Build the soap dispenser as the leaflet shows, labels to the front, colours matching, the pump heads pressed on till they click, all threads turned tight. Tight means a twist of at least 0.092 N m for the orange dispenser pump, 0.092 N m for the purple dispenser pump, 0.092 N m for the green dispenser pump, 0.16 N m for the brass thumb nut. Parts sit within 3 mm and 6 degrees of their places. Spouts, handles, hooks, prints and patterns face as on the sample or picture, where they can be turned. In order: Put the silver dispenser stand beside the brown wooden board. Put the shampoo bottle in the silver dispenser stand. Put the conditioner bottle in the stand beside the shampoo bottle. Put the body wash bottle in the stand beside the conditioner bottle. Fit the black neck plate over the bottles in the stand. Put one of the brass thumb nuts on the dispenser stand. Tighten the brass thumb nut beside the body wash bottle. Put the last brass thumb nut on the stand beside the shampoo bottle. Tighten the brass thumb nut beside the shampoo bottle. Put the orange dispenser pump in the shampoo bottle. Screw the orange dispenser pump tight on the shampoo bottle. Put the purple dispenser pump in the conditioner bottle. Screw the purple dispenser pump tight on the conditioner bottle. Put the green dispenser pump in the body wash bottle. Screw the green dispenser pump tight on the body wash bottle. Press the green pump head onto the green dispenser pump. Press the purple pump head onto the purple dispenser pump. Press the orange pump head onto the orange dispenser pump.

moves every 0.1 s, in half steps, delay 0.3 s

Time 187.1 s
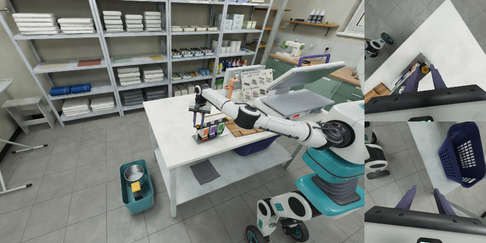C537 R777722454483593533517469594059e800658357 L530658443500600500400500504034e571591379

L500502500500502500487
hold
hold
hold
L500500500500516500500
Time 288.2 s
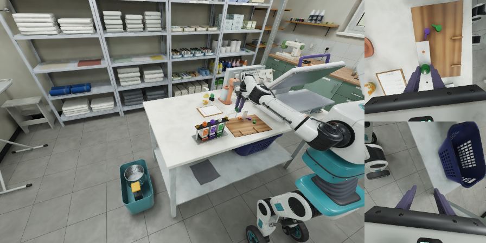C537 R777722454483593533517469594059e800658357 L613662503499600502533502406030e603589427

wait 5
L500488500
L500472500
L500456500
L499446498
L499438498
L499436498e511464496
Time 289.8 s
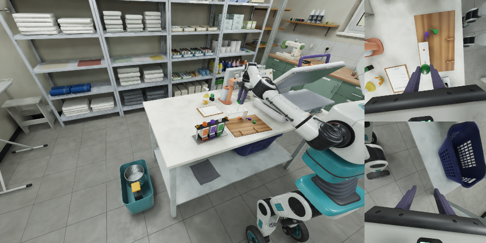C537 R777722454483593533517469594059e800658357 L613640502500600502534502406030e605578426

L426478431497464499500
L417484423497460499500
L416484421499458498500
L414486422499456498500
L414486422497456499500e459496429
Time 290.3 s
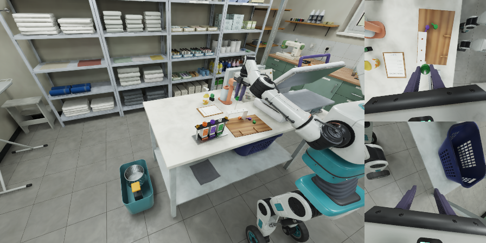C537 R777722454483593533517469594059e800658357 L596630486499600501560501420030e591574411

L422490429497460499500
L434496438498466501500
L453504455496474502500
L472506474498484501500
L487504489
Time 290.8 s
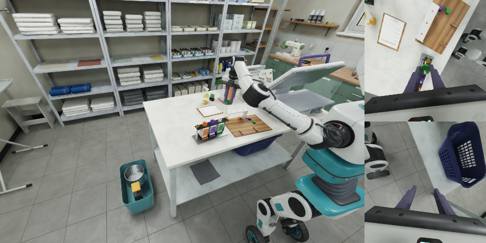C537 R777722454483593533517469594059e800658357 L576627468501600501584500446030e579575392

L495502496500498500500
hold
hold
hold
hold
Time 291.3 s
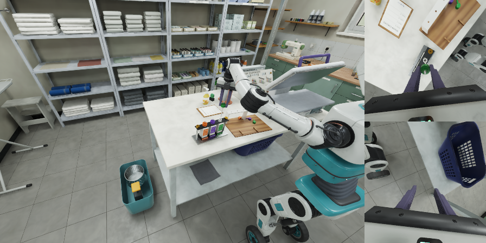C537 R777722454483593533517469594059e800658357 L570628462500600500590500456030e577576389

L501508502
L501516502
L500524500
L500528500
L500536500
L500544500503500501500
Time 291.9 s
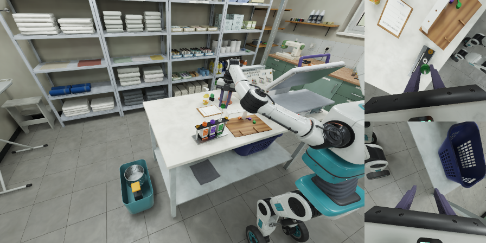C537 R777722454483593533517469594059e800658357 L571632462500600500590500456030e577577389

L499548498506500499500
L498548496511500494500
L498546496514500492500
L498544496516500491500
L501538497516500491500
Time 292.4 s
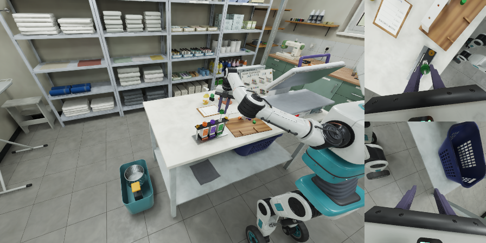C537 R777722454483593533517470594059e800658357 L570644462501600504590501456030e574582384

L500530500516500491500
L500520500
L501514502
L504508507e502494504
L506504511e503490510
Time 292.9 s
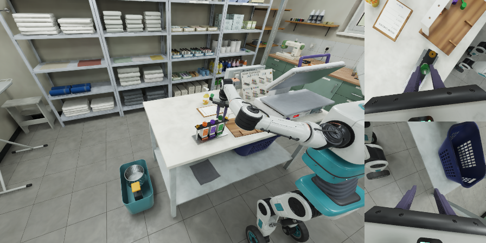C537 R777722454483593533517469594059e800658357 L570653462508598517590500456030e570589375

L504500507495500503500
L501504502489500506500
L500506500482500510500
L499506498477500512500
L498506496482500510500
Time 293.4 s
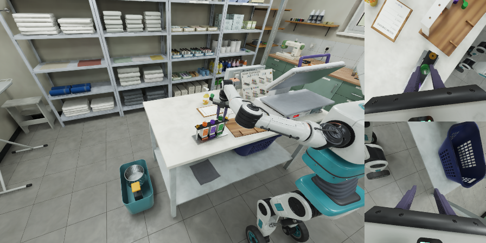C537 R777722454483593533517469594059e800658357 L571655463506599513590500456030e571587379

L498506496491500505500
hold
hold
hold
L499504498497542499509
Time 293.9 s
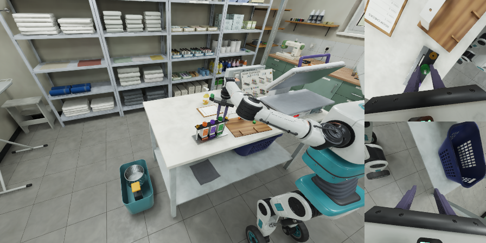C537 R777722454483593533517469594059e800658357 L571656463500600501590501456030e574585387

L499504498497584499500
L499504498498596501500
L499504498498596501500e501500502
L500502500498596501500
L500502500500598500500
L499502498500598500500
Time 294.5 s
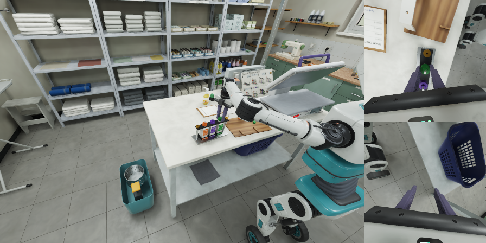C537 R777722454483593533517469594059e800658357 L571656462500600501550501414031e574586387

L499502498500596500500
L500502500500596500500e500500500
L500502500498596501500
L500502500498596501500
L500502500500588500500
